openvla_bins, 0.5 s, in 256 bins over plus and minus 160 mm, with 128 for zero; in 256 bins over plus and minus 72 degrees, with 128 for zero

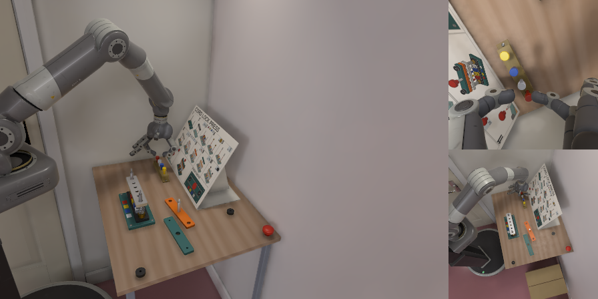R -306 27 1369, -13 88 46, -99 -14 -2, 28, tips 0 -27 158, 30 119 162, 0 25 160, -30 125 157. Base. Camera 1543, 9 -88 -46

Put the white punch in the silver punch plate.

127 144 135 128 128 128 47 128 128 128 128 129 127 128 128 128 128 128 128 128 128 128
